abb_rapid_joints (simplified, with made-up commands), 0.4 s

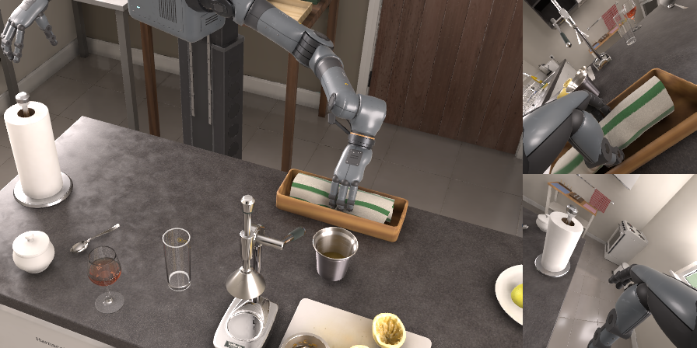R joints 81 50 -48 102 -119 99 -114, 547 -34 255, 0 0 -100, 99 -11 0, 96, tips 17 -13 122, 29 106 123, 6 107 125, -18 107 121. L joints -23 66 42 70 80 -66 -29, 318 797 47, 0 0 -100, -96 -27 0, 50, tips 14 -9 123, 26 -76 125, 6 -76 125, -15 -76 121. Torso joints 681. Camera 1461 1380 1149, -63 -45 -63, -61 79 3
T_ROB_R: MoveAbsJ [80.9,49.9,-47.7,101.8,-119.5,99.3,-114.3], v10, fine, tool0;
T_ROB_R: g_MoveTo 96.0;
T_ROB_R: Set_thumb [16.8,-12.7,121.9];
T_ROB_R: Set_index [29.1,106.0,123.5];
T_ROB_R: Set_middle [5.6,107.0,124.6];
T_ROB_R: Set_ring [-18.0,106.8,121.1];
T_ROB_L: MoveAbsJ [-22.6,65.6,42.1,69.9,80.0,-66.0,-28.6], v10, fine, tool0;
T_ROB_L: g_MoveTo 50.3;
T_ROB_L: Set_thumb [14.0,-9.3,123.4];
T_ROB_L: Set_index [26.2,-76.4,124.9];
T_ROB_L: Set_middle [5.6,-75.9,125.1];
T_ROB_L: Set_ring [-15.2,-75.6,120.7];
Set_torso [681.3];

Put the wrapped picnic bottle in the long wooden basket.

T_ROB_R: MoveAbsJ [80.8,50.1,-47.6,102.0,-119.4,99.3,-114.3], v10, fine, tool0;
T_ROB_L: MoveAbsJ [-22.7,65.6,42.1,70.0,79.9,-65.9,-28.5], v10, fine, tool0;
T_ROB_L: g_MoveTo 37.8;
T_ROB_L: Set_thumb [17.3,-16.2,123.5];
T_ROB_L: Set_index [26.3,-77.9,125.0];
T_ROB_L: Set_middle [5.6,-78.3,124.2];
T_ROB_L: Set_ring [-15.2,-77.7,120.8];
